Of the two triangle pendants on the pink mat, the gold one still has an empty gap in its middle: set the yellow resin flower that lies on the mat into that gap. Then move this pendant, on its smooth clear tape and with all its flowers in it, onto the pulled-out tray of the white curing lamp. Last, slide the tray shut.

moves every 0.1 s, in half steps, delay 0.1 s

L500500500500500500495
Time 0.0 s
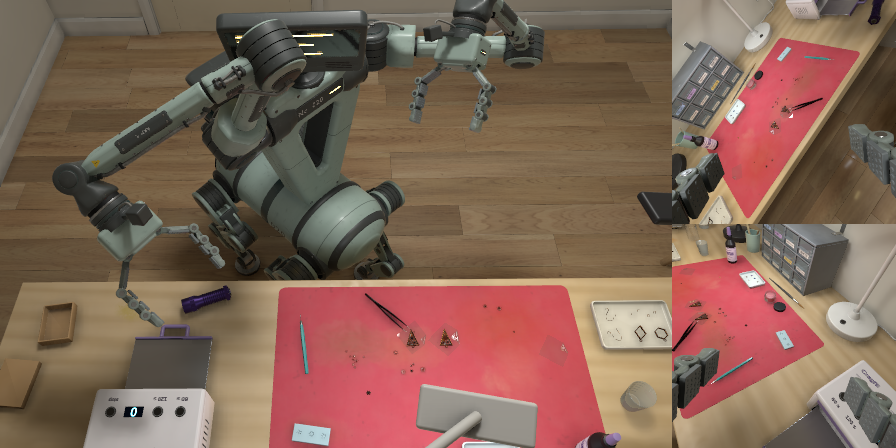C556 R443696351564559451436506424116e476638422 L548684429477563426428540556116e606708514

L496506495499496502500
L492514487498490503485
L489524477496482505500
L484532468497474508484
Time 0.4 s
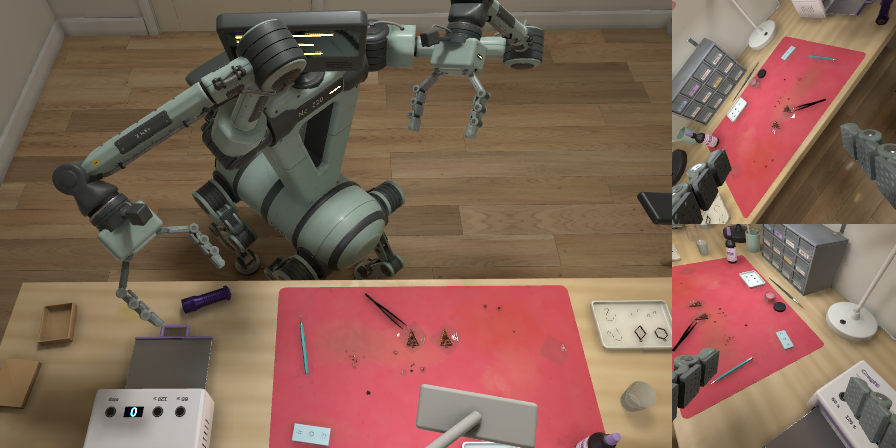C556 R443696351564559450436506424116e476638422 L546687426481561423423539550101e606708513

L480538463496470509500
L478540459496468509483
L478542459493466510500
L478542459493466510483
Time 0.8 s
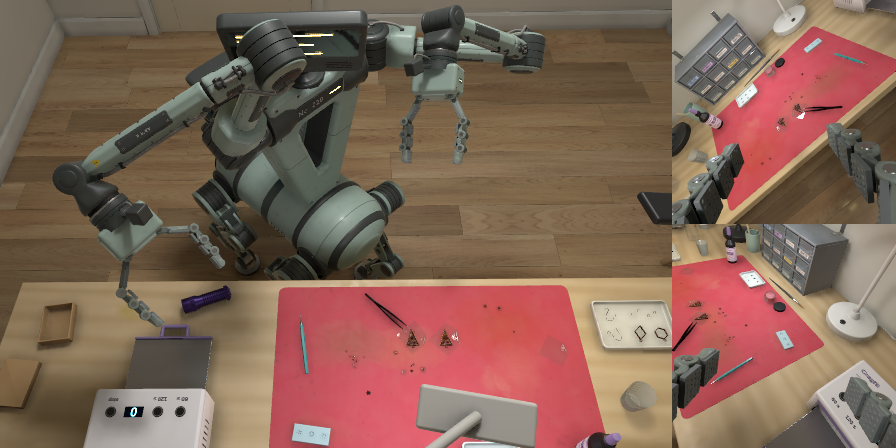C556 R443696351564559450436506424116e476638422 L542696417497557418410534528079e604707506

L480542460495466511500
L478542459496466509483
L478542459496466509500
L477544461493468510484
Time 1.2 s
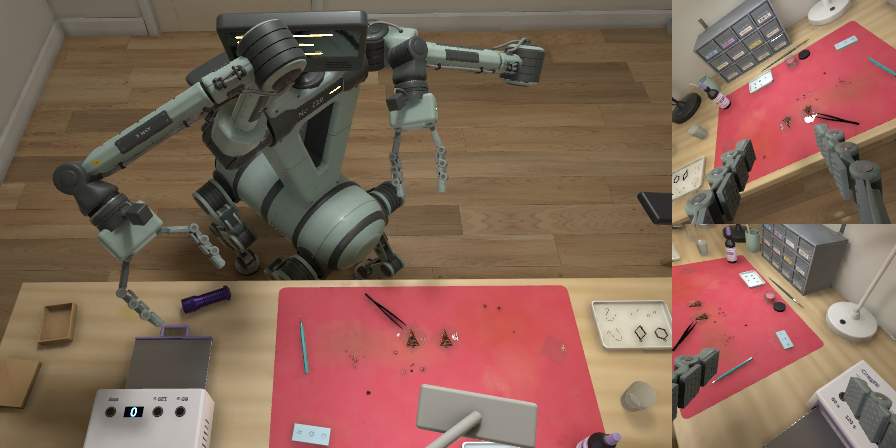C556 R443696351564559450436506424116e476638422 L537706408514554417404528502057e600705492

L478544462493468510500
L480544460496466509483e459492428
L480540460496466509500e456474435
L479540465495466511483e456462445
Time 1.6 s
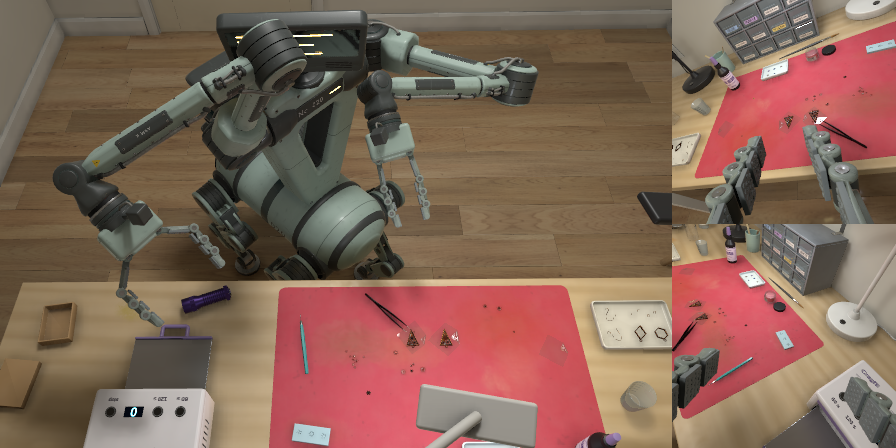C556 R443696351564559450436506424116e476638422 L533714400529552420405522480036e594705480

L482536467495466511500e452464447
L484534471496466509487e451470449
L484536471496468509500e447466454
L481540469495470511500e442460457
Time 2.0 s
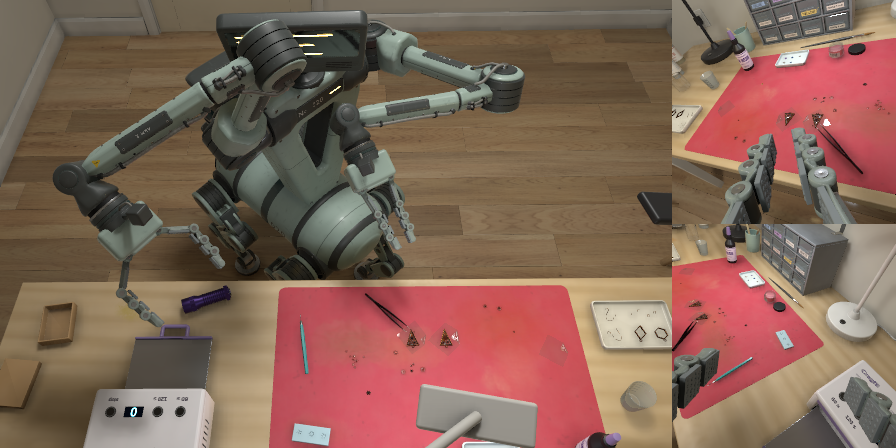C556 R443696351564559450436506424116e476638422 L529722393545552428412513455016e583697468

L475552459496470509500e430458454
L469568448496472509500e418464450
L469572445496474509500e412474451
L471570449496474509500e421508449
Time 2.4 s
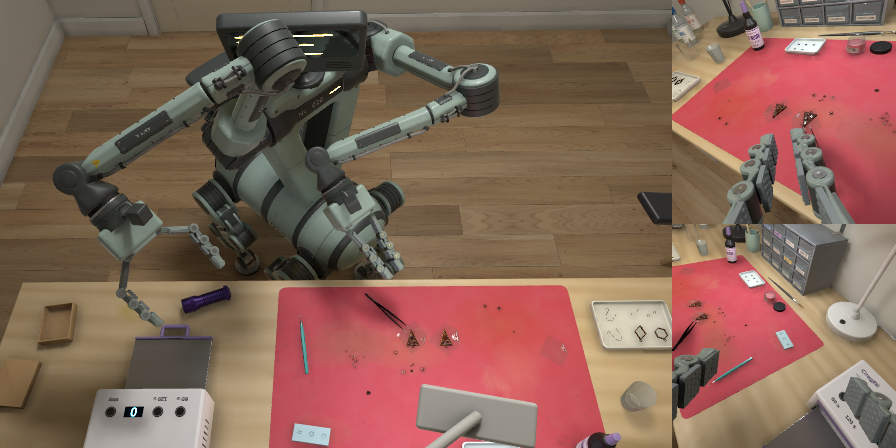C556 R443696351564559450436506424116e476638422 L523737382559553439426505433016e563688455

L475560459497478508500e438530457
L481546471497484508500e458534469
L489526482496490505500
hold
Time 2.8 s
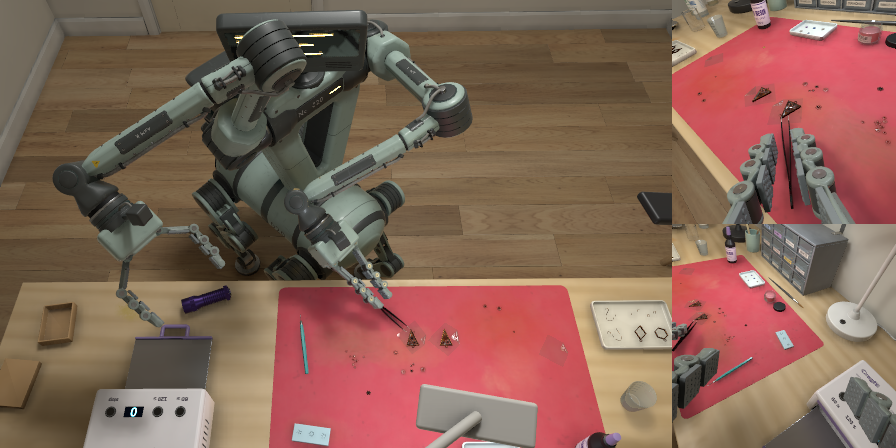C556 R443696351564559450436506424116e476638422 L519747375565554446436500423016e552694447

hold
hold
L506510502502506501500
L512520501502512501500
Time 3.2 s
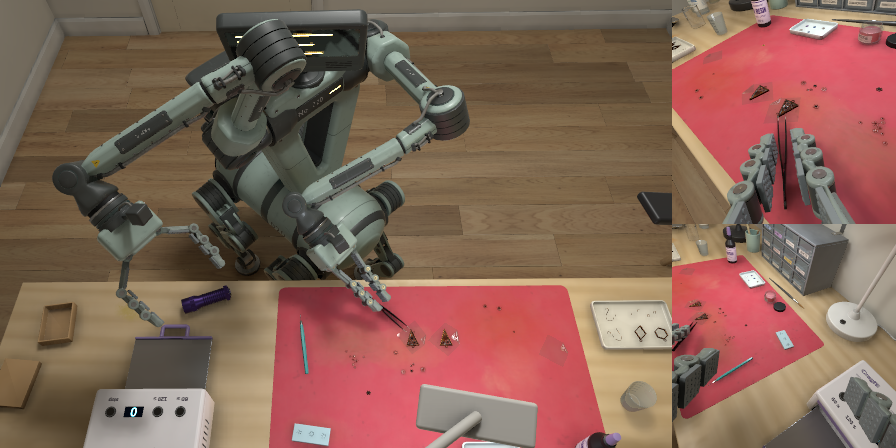C556 R443696351564559451436506424116e476638422 L519747374564554446436500424016e552694447

L513522502500512500500
L509520502500510500500
L506520502
L503518500500502500500
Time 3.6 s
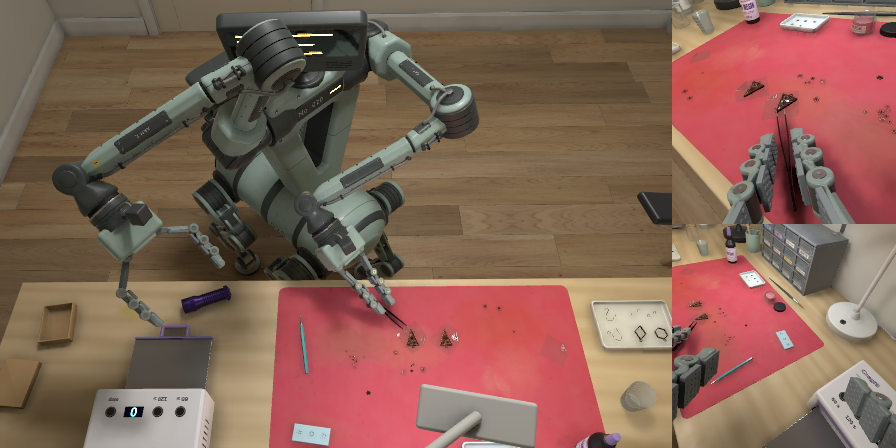C556 R443696351564559451436506424116e476638422 L521752375559554441430500429016e557695449

L500510500
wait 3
L500500500500500500493
hold
hold
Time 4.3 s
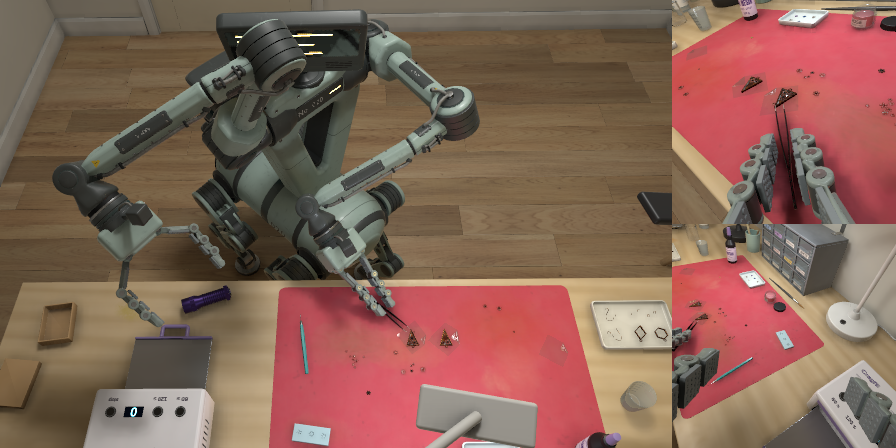C556 R443696351564559451436506424116e476638422 L521754375559554441429500429016e557696449

hold
hold
hold
hold
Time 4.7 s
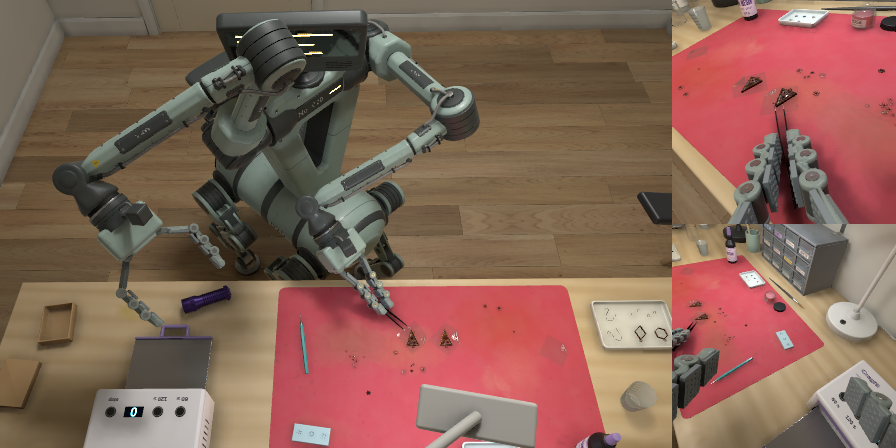C556 R443696351564559451436506424116e476638422 L521754375559554441429500429008e557696449

hold
L500500500500500500505
hold
hold
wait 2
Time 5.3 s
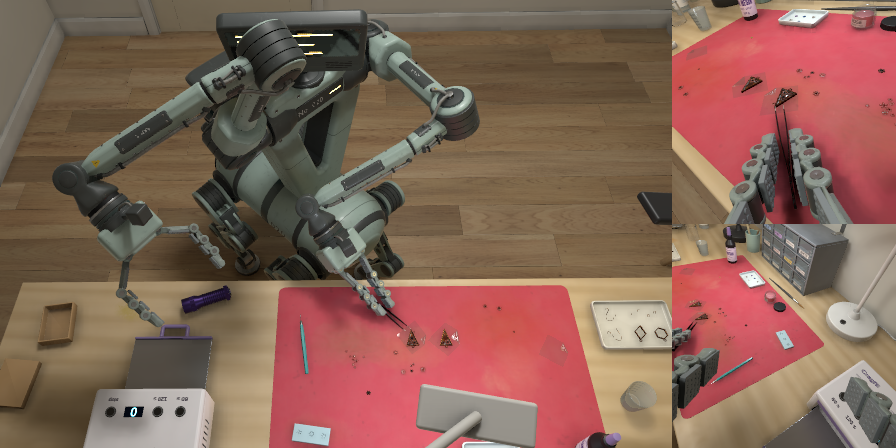C556 R443696351564559451436506424116e476638422 L521754375559554441429500429014e557696449

hold
L500500500500500500495
hold
hold
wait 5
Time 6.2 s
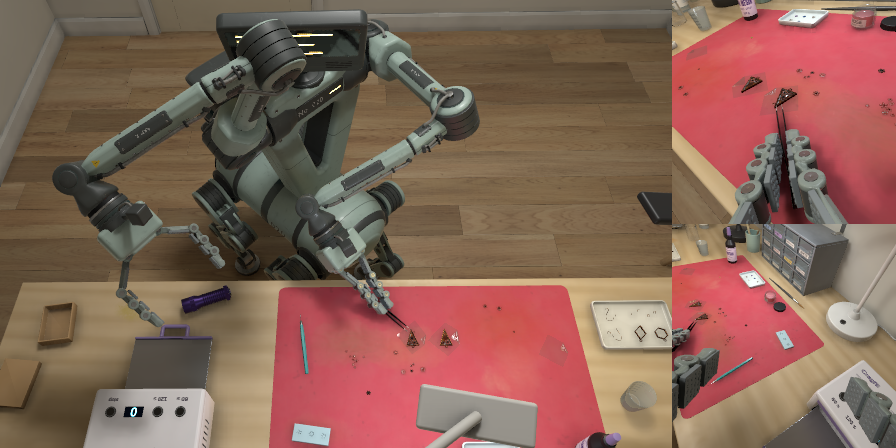C556 R443696351564559451436506424116e476638422 L521754375559554441429500429007e557696449

L500500500500500500506
hold
hold
hold
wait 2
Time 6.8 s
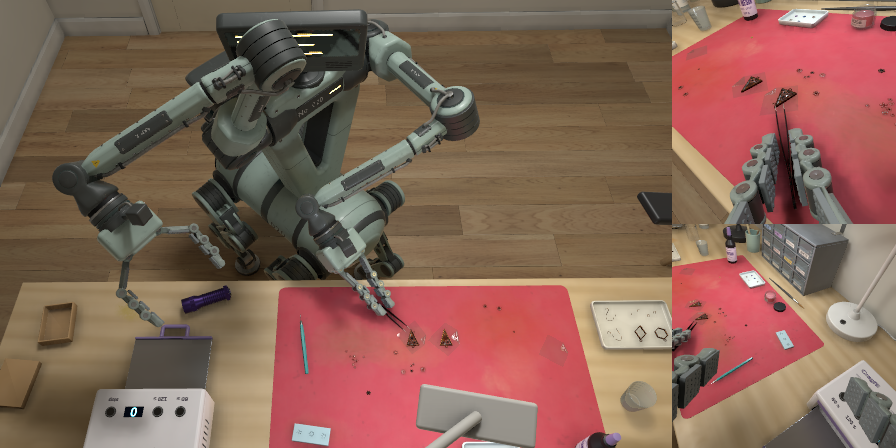C556 R443696351564559451436506424116e476638422 L521754375559554441429500429013e557696449

hold
hold
L500500500500500500496
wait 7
L500500500500500500505
hold
hold
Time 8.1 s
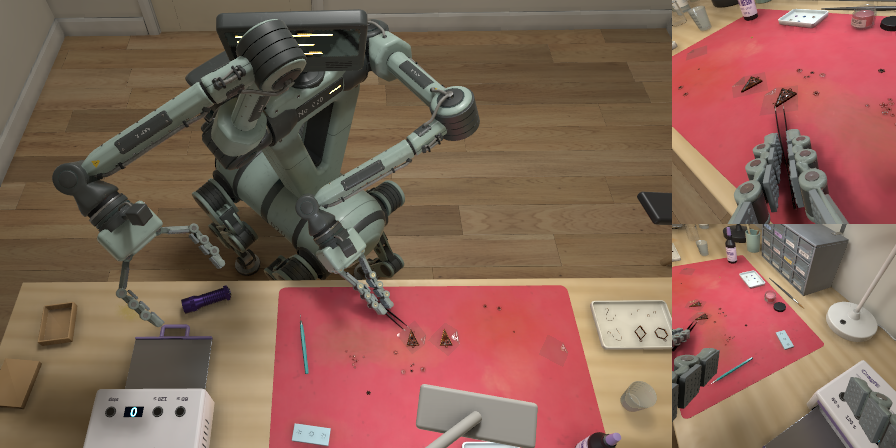C556 R443696351564559451436506424116e476638422 L521754375559554441429500429008e557696449

hold
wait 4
L500500500500500500496
hold
hold
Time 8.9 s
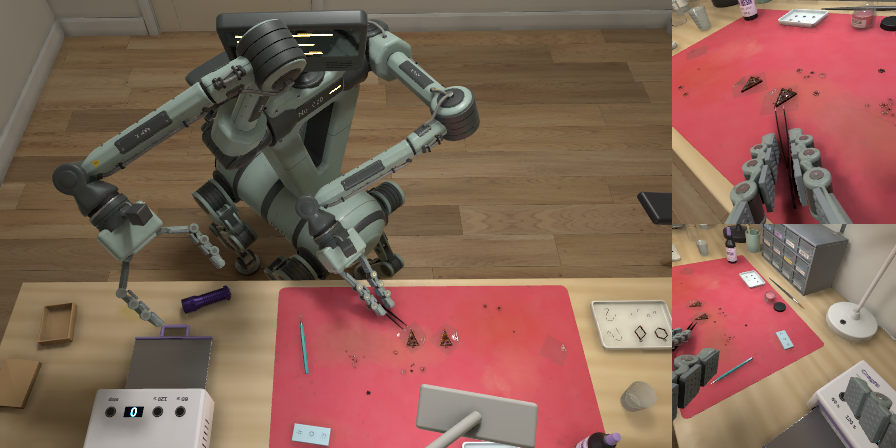C556 R443696351564559451436506424116e476638422 L521754375559554441429500429013e557696449

hold
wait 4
L500500500500500500504
hold
hold
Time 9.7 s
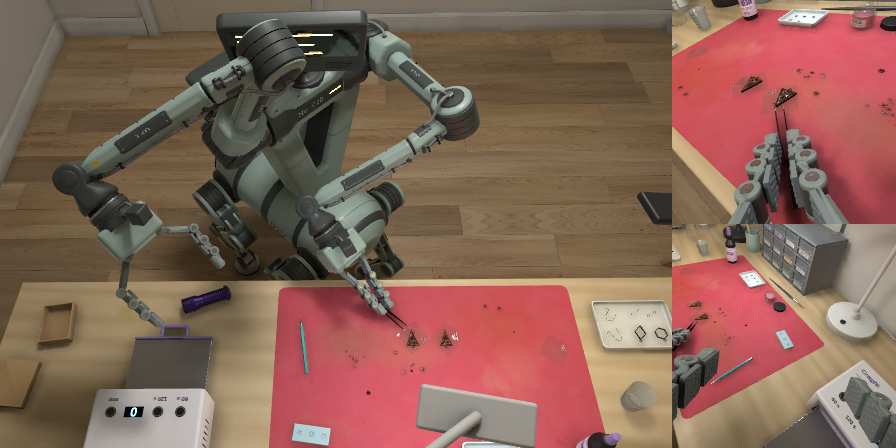C556 R443696351564559451436506424116e476638422 L521754375559554441429500429008e557696449

hold
hold
hold
L500500500500500500497
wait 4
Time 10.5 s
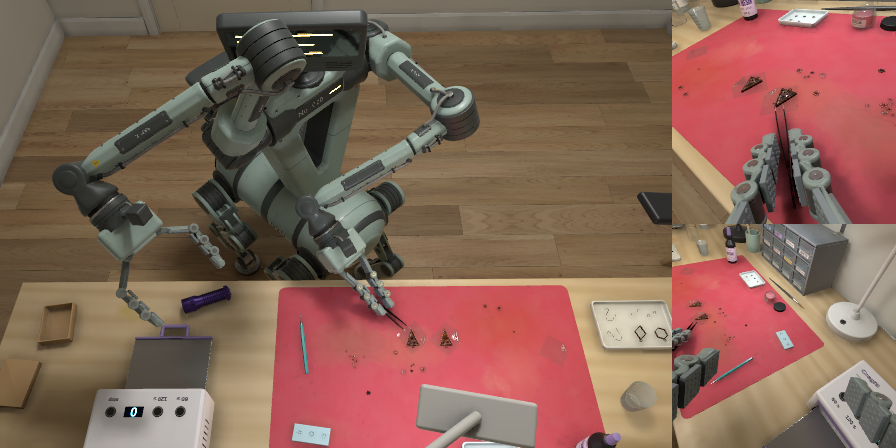C556 R443696351564559451436506424116e476638422 L521754375559554441429500429010e557696449

hold
hold
hold
L500500500500500500504
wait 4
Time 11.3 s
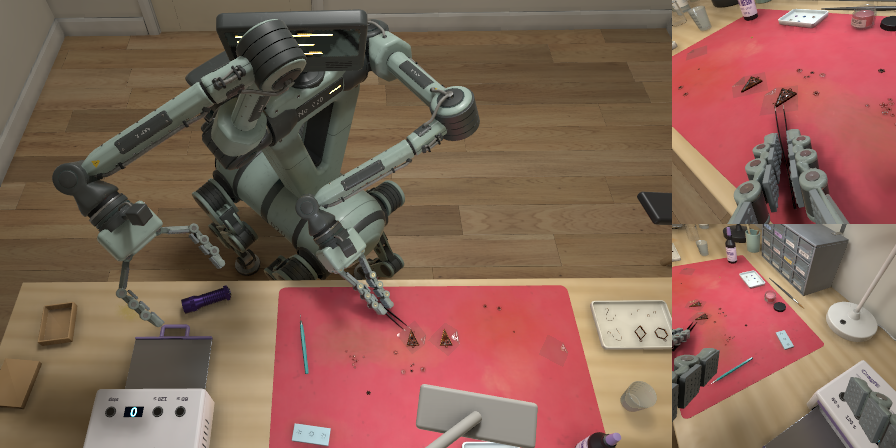C556 R443696351564559451436506424116e476638422 L521754375559554441429500429011e557696449

hold
L500500500500500500496
hold
hold
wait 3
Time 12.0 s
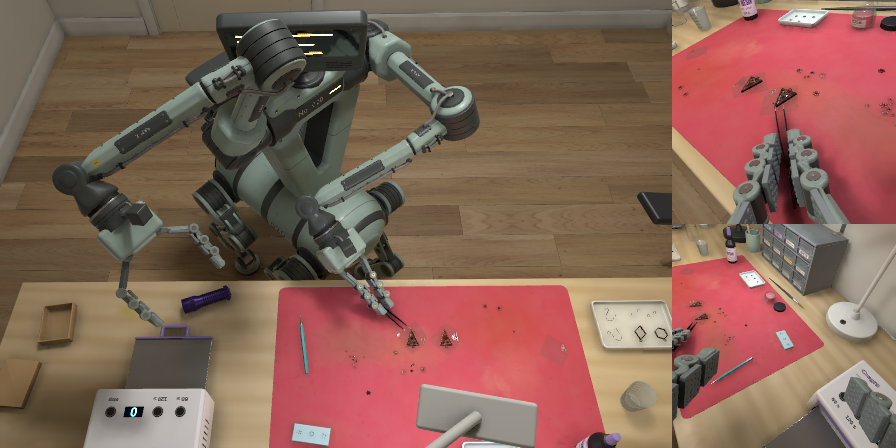C556 R443696351564559451436506424116e476638422 L521754375559554441429500429007e557696449

hold
hold
L500500500500500500505
hold
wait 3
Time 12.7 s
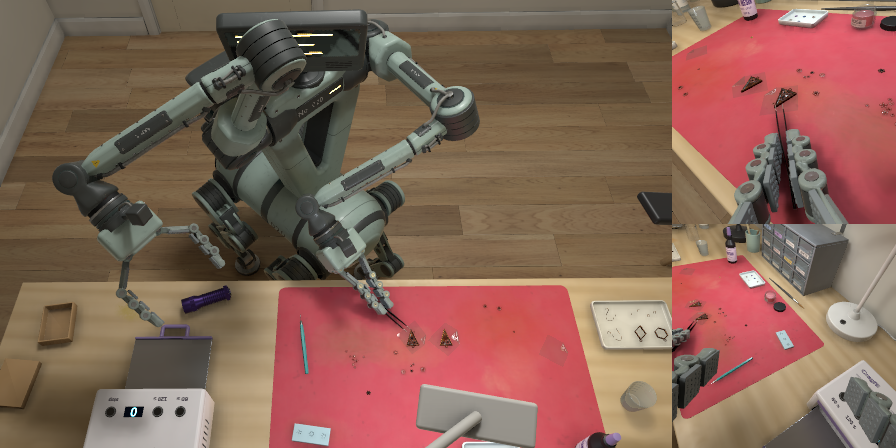C556 R443696351564559451436506424116e476638422 L521754375559554441429500429012e557696449

hold
hold
hold
L500500500500500500497
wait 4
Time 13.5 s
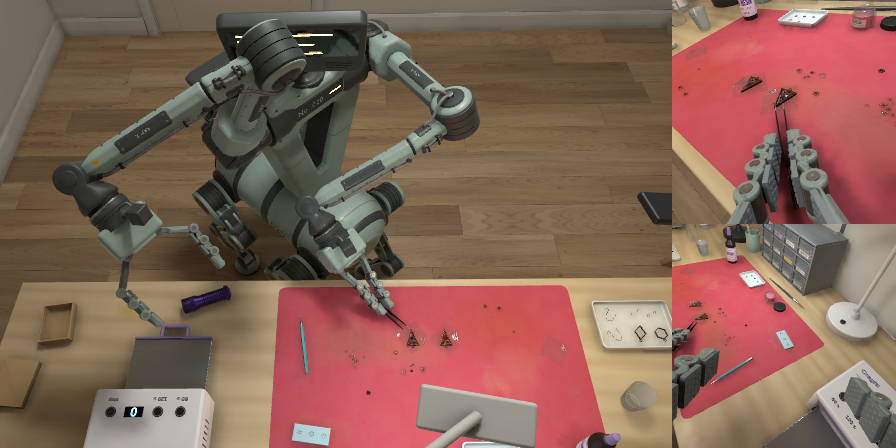C556 R443696351564559451436506424116e476638422 L521754375559554441429500429008e557696449

hold
hold
hold
L500500500500500500504
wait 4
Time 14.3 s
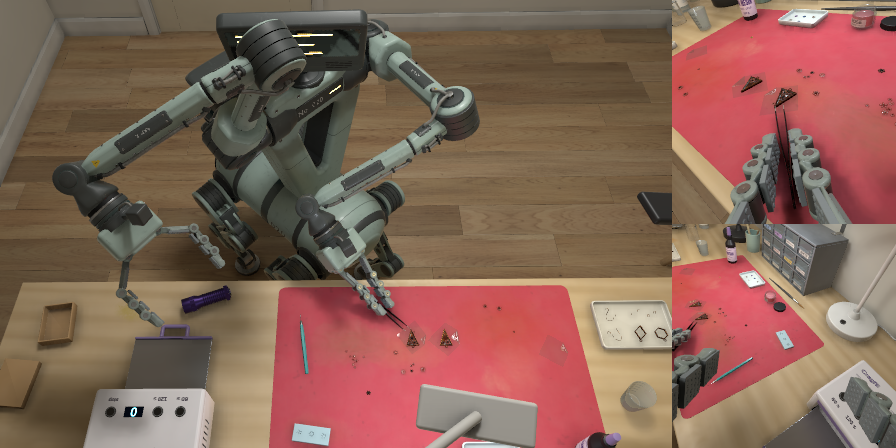C556 R443696351564559451436506424116e476638422 L521754375559554441429500429012e557696449

hold
hold
L500500500500500500497
hold
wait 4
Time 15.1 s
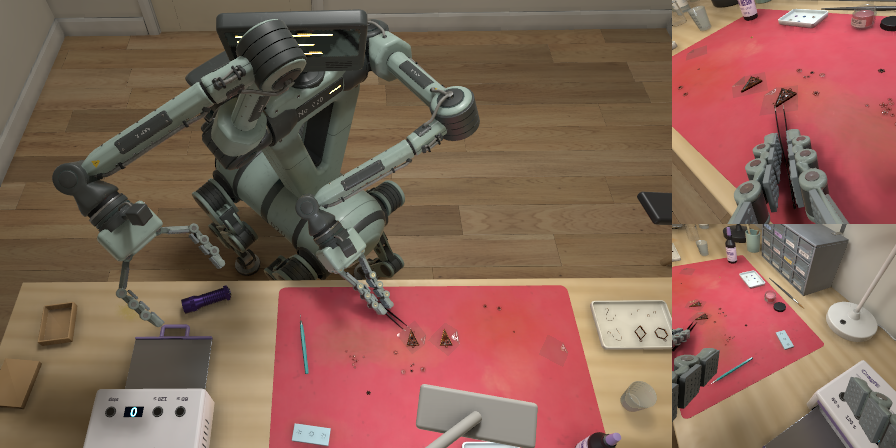C556 R443696351564559451436506424116e476638422 L521754375559554441429500429008e557696449

hold
hold
L500500500500500500504
hold
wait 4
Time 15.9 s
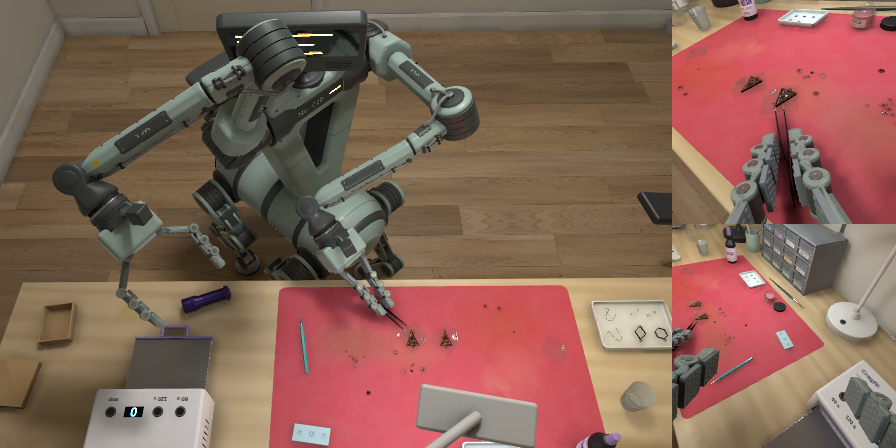C556 R443696351564559451436506424116e476638422 L521754375559554441429500429012e557696449

L500500500500500500496
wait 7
L500500500500500500505
hold
hold
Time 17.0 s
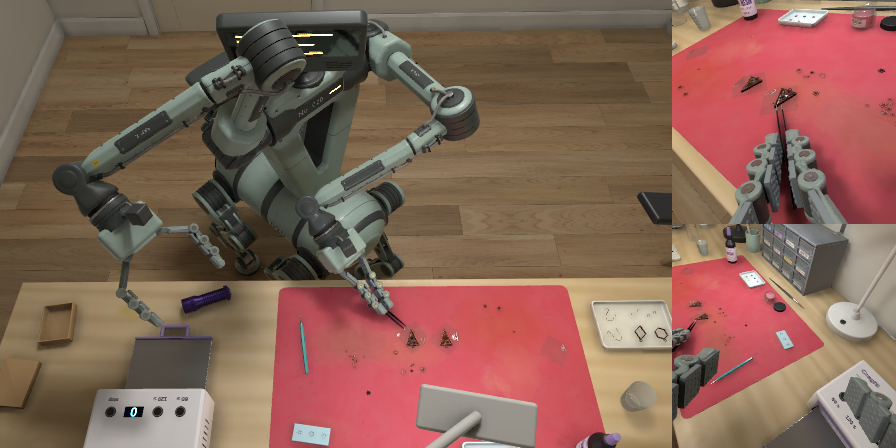C556 R443696351564559451436506424116e476638422 L521754375559554441429500429007e557696449

hold
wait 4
L500500500500500500497
hold
hold
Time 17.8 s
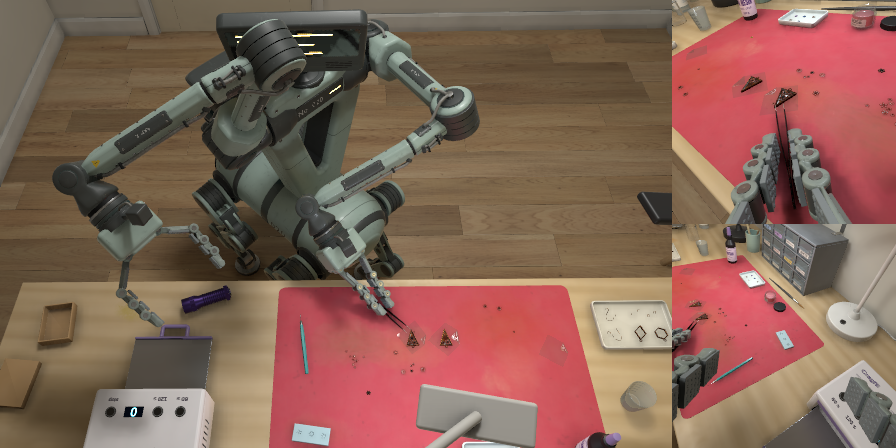C556 R443696351564559451436506424116e476638422 L521754375559554441429500429012e557696449

hold
hold
hold
L504490498
L508482496
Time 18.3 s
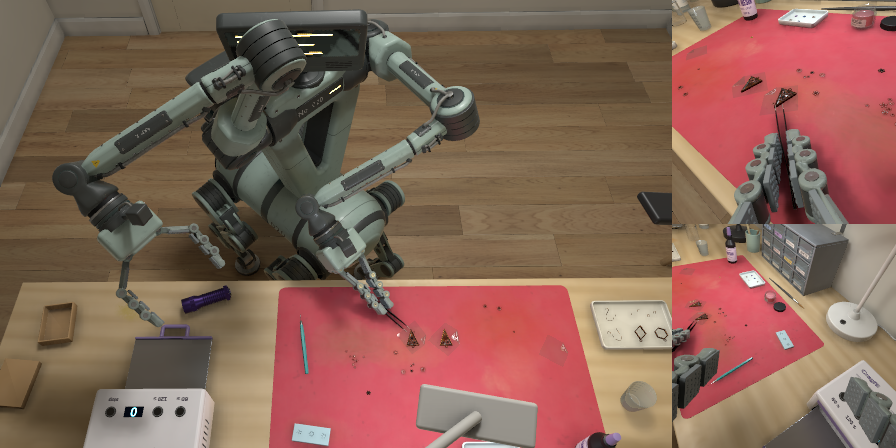C556 R443696351564559451436506424116e476638422 L521754375559554441429500429008e557696449

L519482491502504501500
L528486486502506501500
L537490480502508501500
L543492479502508501500
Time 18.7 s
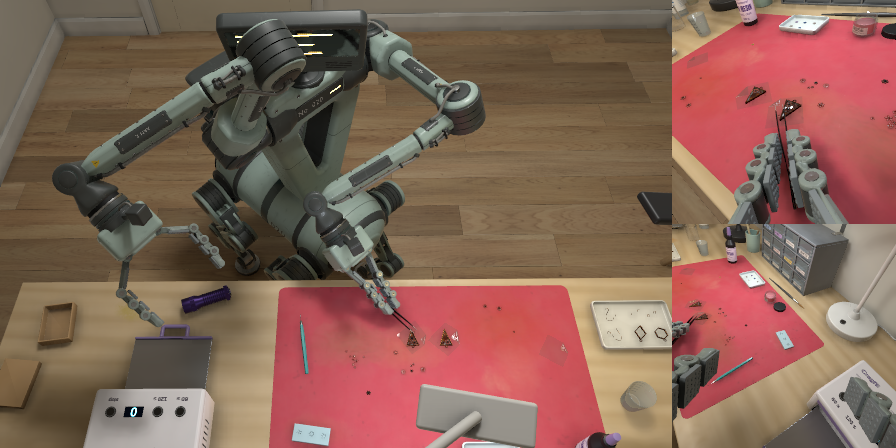C556 R443696351564559451436506424116e476638422 L525750373558555440428500431008e561694451

L543494479503512502500
L540496480506516502500
L545498476506518502500
L555500473505520504500
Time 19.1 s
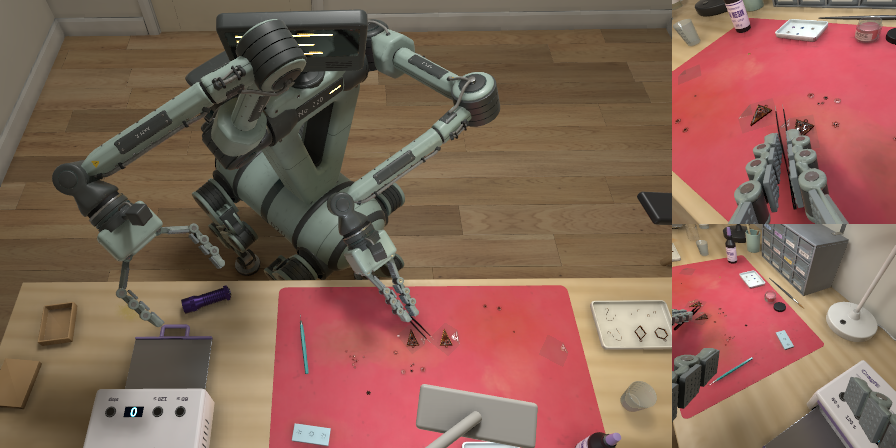C556 R443696351564559451436506424116e476638422 L534749368551558436422501438008e569693457

L557500473506520505500
L556500471506520505500
L556500471505520504500e535502533
L557498473505518504500
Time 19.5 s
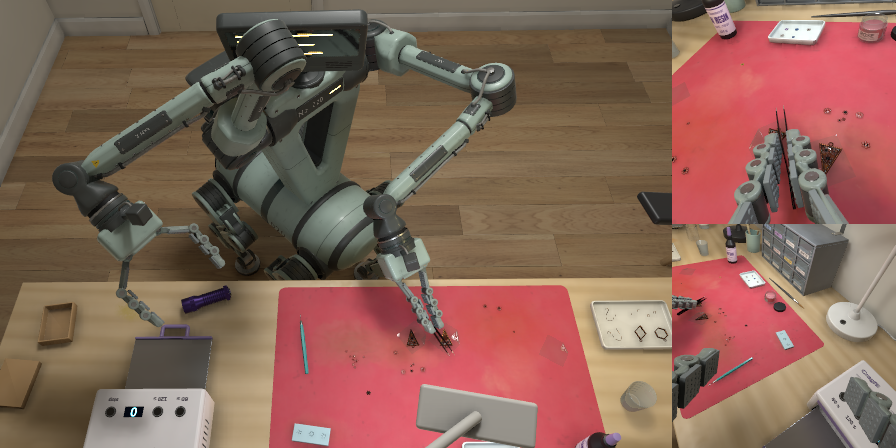C556 R443696351564559451436506424116e476638422 L546749362540562433413501450008e579695465

L556498471505518504500
L556498471505520504500
L557500473505520504500
L553500475505518504500
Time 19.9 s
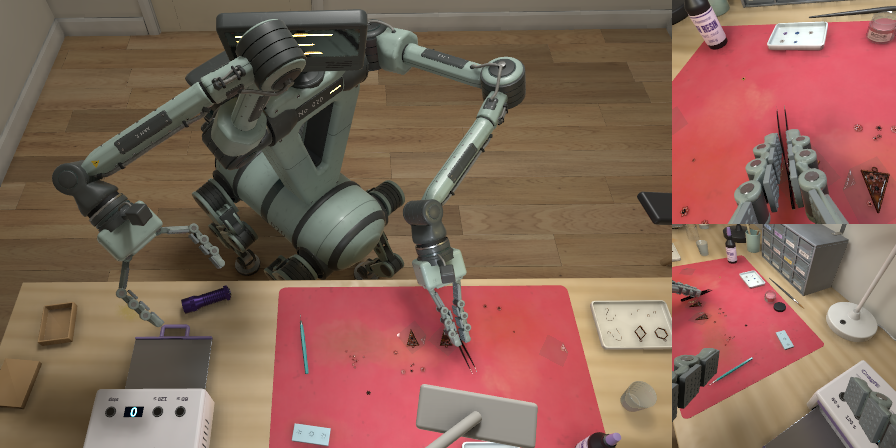C556 R443696351564559451436506424116e476638422 L559749356528566430407501463008e585696471

L543500479505518504500
L532498484503516502500
L532500484503508500500
L536502482
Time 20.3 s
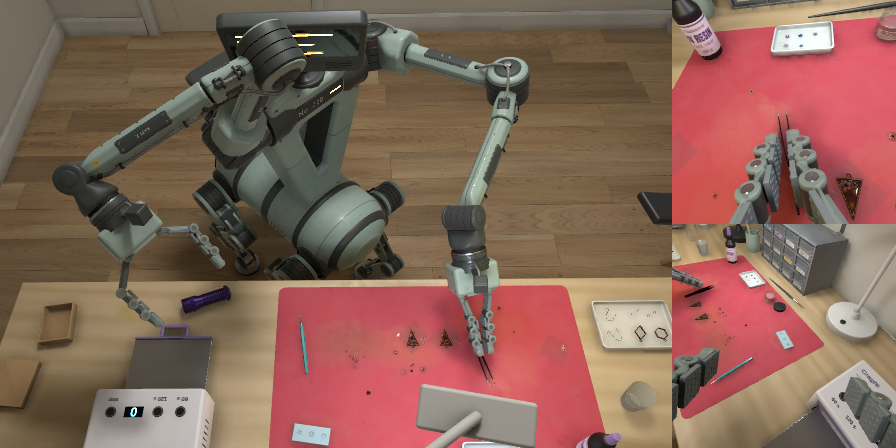C556 R443696351564559451436506424116e476638422 L569749351517569430403500476008e588699473

L535502483
L532502486
L524502488
L517502490
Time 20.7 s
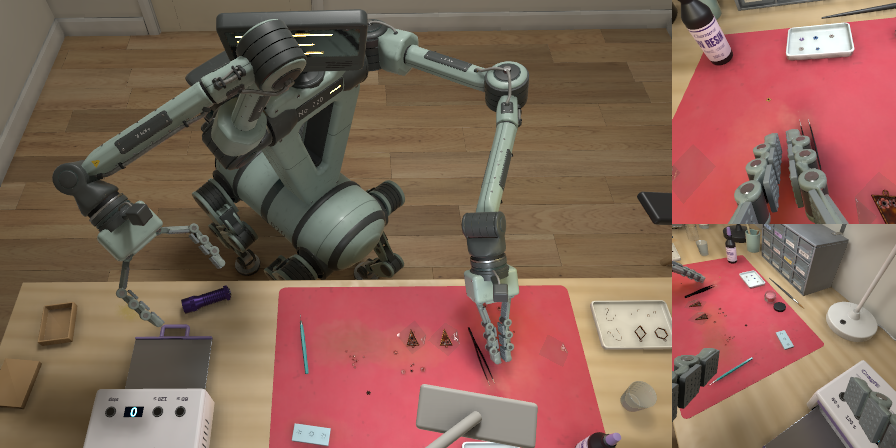C556 R443696351564559450436506424116e476638422 L577749347517570430403500477008e587701472

hold
L501500498
hold
hold
L488500509493500500508e507492510
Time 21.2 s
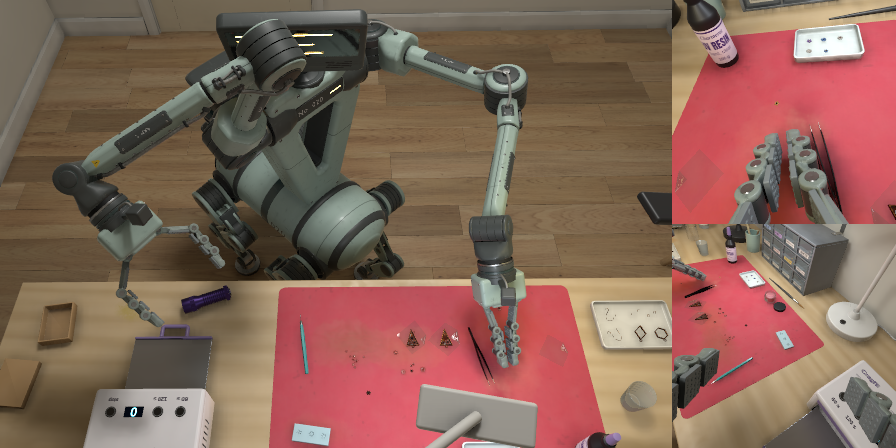C556 R443696351564559451436506424116e476638422 L578749346517570430403500477008e587702472

L475500517487500498500
L469502522484500495500
L467502521484500495500
L469502519485500497500
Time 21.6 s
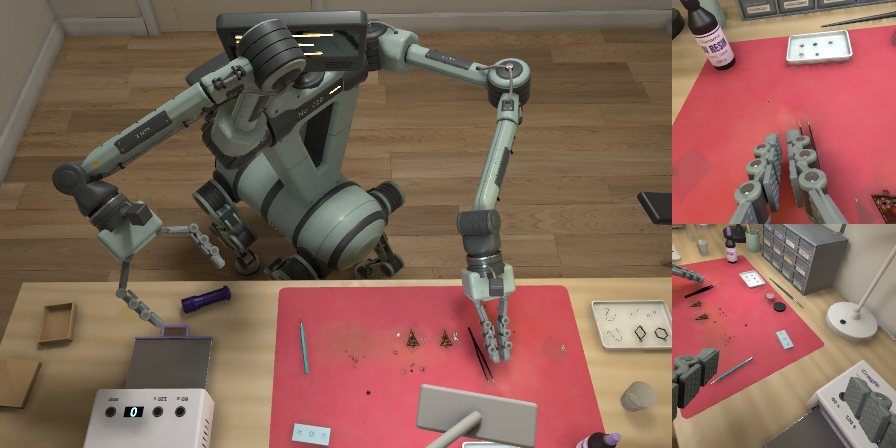C556 R443696351564559451436506424116e476638422 L573749350518562424403500477012e591701476

L473502517485500497500
L482508511
L488516506497502500496
L493518502
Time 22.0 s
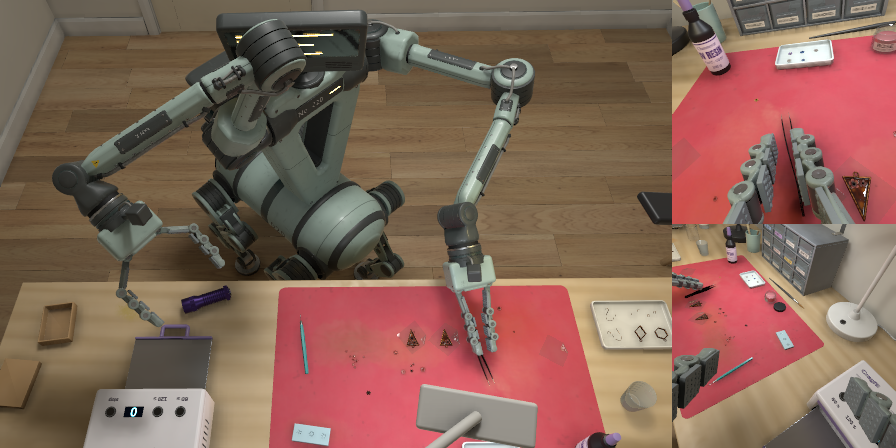C556 R443696351564559451436506424116e476638422 L568750353520555419403500476016e592704478

L499520502500500500500
L500512500
L500504500
L500500500
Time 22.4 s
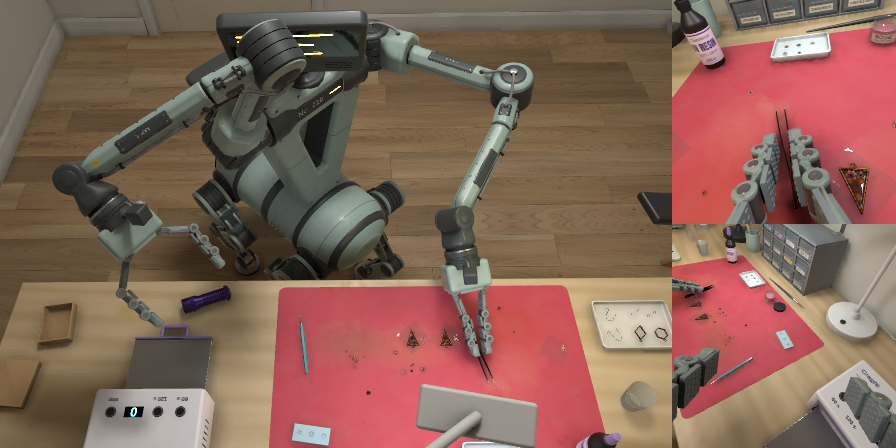C556 R443696351564559451436506424116e476638422 L568754353519555418403500477012e593707478

hold
hold
hold
L500500500500500500497
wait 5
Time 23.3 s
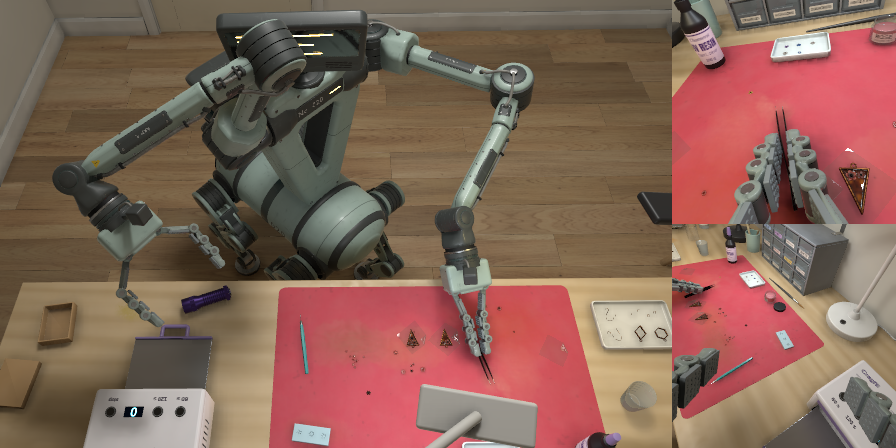C556 R443696351564559451436506424116e476638422 L568754353519555418403500477008e593707478

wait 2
L505492496
L510486493e499486502
L513486492502500501500e495480496
L513492492506500502500e495484496
L517494490510500503500e492484491
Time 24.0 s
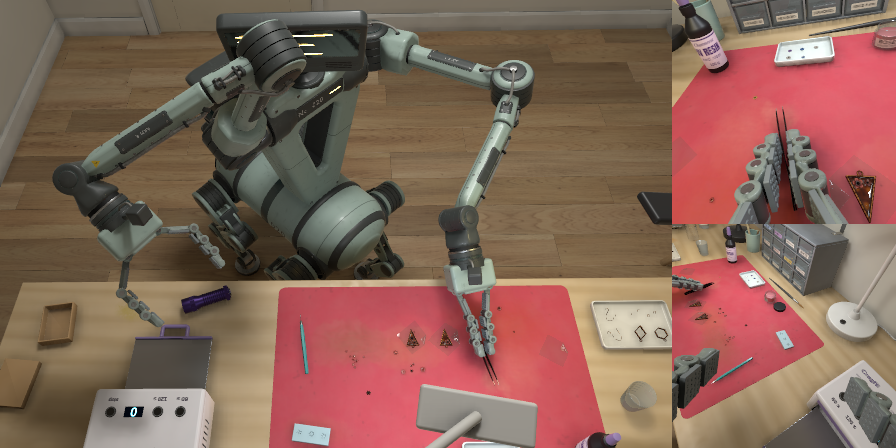C556 R443696351564559450436506424116e476638422 L569752352519555419403500477008e592704478

L522494487513500502500e488480489
L525494486513500502500e486482485
L524494488513500502500
L523494489510500503500
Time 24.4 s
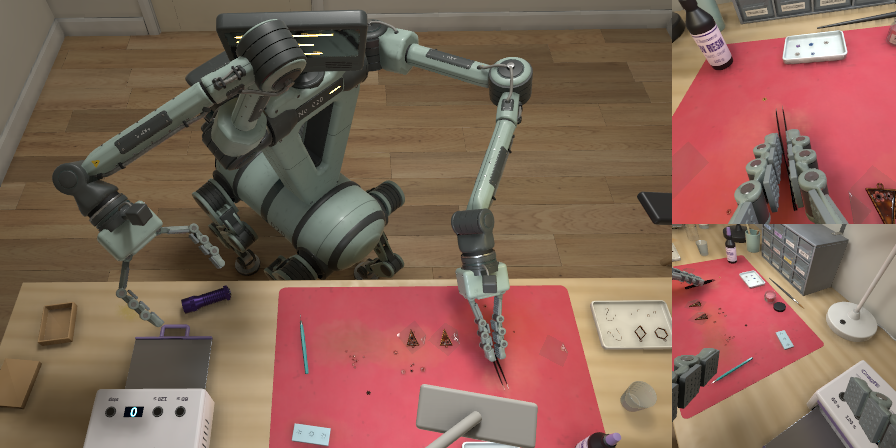C556 R443696351564559450436506424116e476638422 L575750349518564425403500477008e589700475

L520494490509500502500
L514498491509500502500
L509498494506500502500
L505498496
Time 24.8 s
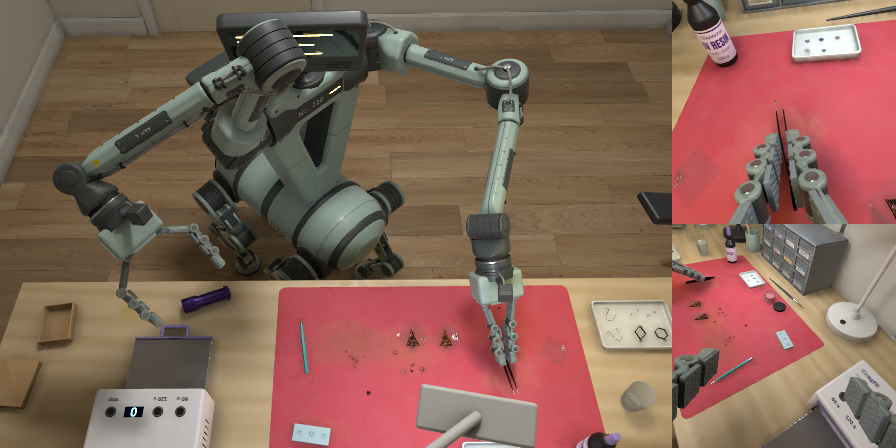C556 R443696351564559450436506424116e476638422 L578749347517569429403500477008e588700473

hold
L500500500
hold
hold
hold
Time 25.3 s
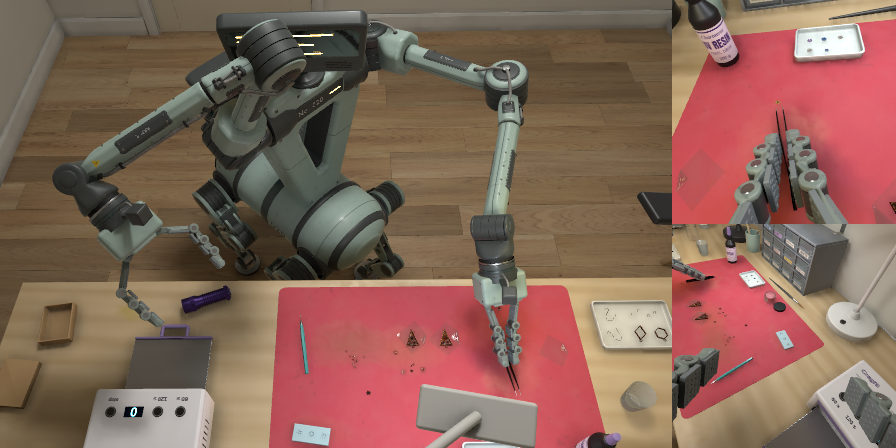C556 R443696351564559451436506424116e476638422 L579749347516569430403500477008e587700472

L503504492
L505508486
L505508486
L503506492
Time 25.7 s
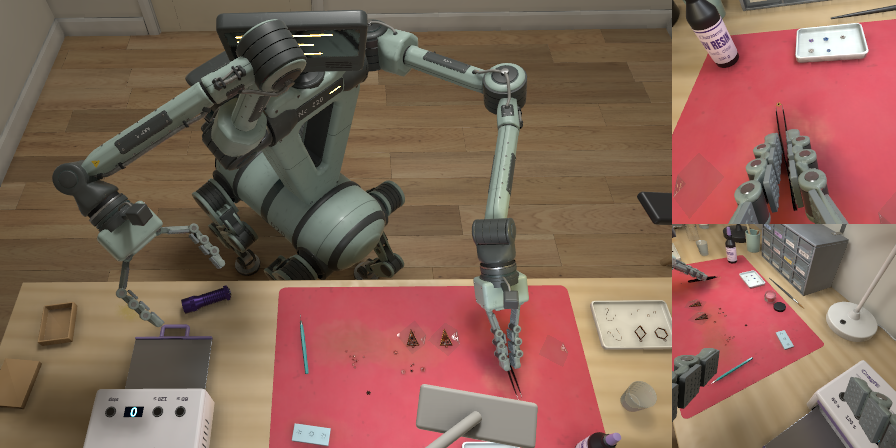C556 R443696351564559451436506424116e476638422 L580750345516569430403500477008e586701471

L502506497
L501508498
hold
hold
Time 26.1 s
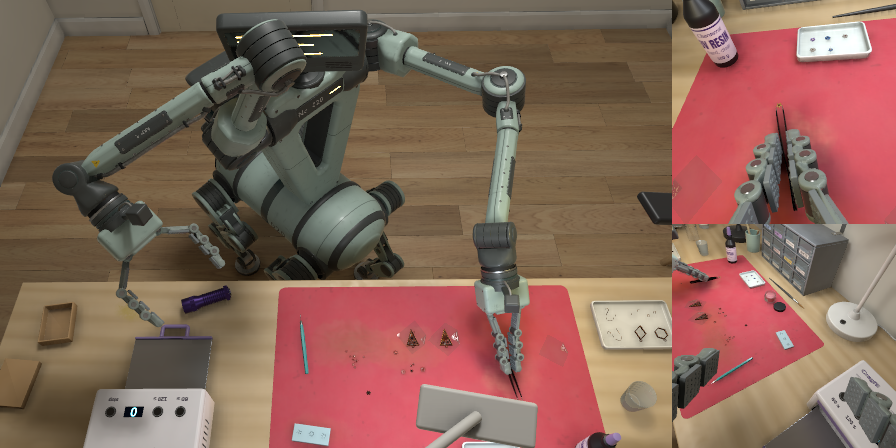C556 R443696351564559451436506424116e476638422 L580752344516569430403500477008e586702470

hold
L500500500500500500497
hold
hold
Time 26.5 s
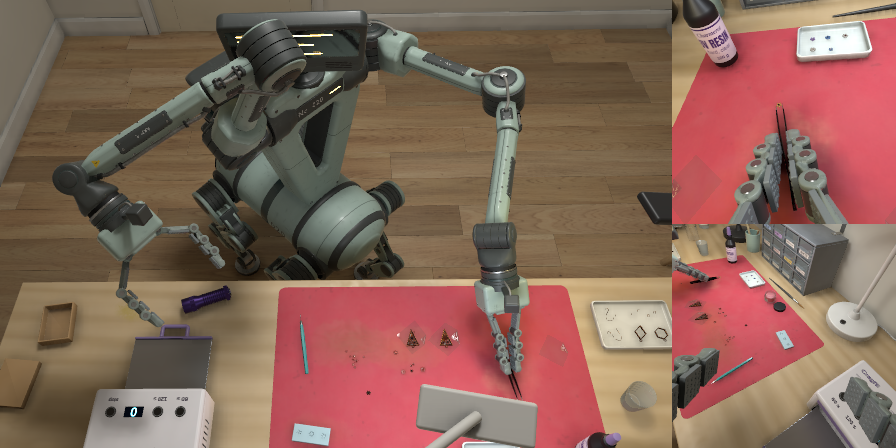C556 R443696351564559451436506424116e476638422 L580752344516569430403500477008e586702470

L500500500500500500506
hold
hold
hold
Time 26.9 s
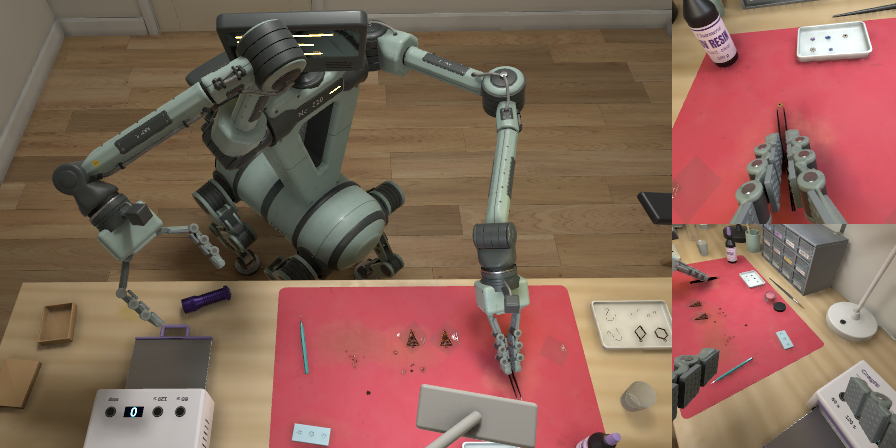C556 R443696351564559451436506424116e476638422 L580752344516569430403500477006e586702470

hold
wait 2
L495490504
L489482512
L482482524
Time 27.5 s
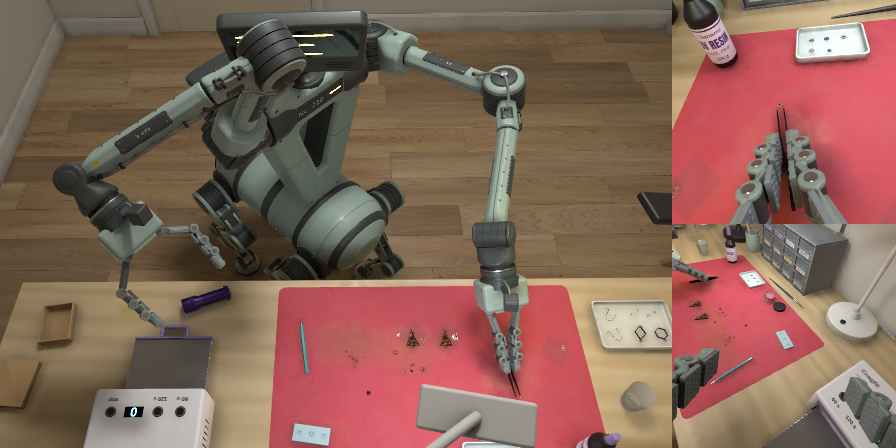C556 R443696351564559451436506424116e476638422 L579750344516569430403500477007e586702470

L474488533
L466496540498500499500
L461502546496502499500e518480530
L457504552493502500500
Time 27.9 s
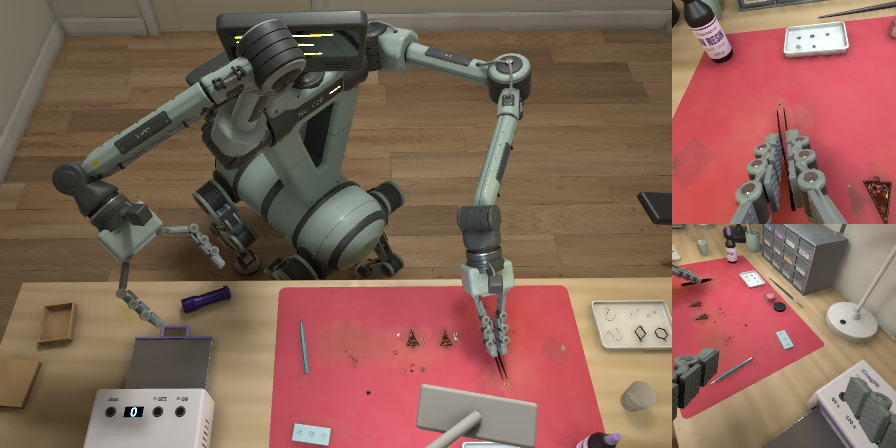C556 R443696351564559451436506424116e476638422 L573749352517568429403500477007e589698475

L452506559493502500500
L449508562494502498500
L448506561494502498500
L448506561493502500500e515504526
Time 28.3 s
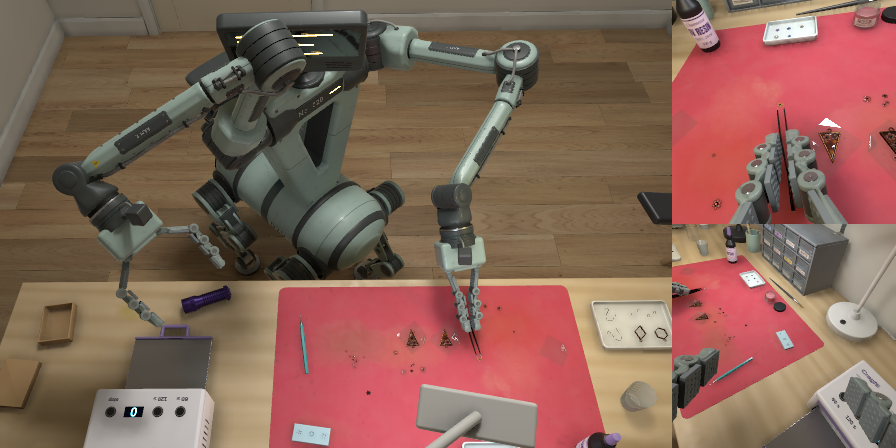C556 R443696351564559451436506424116e476638422 L562750365517563424402500479007e594696483

L449508559493502500500e515504526
L453508557494502498500e510508517
L458508551494502498500e509512514
L467506538496502499500e507508510
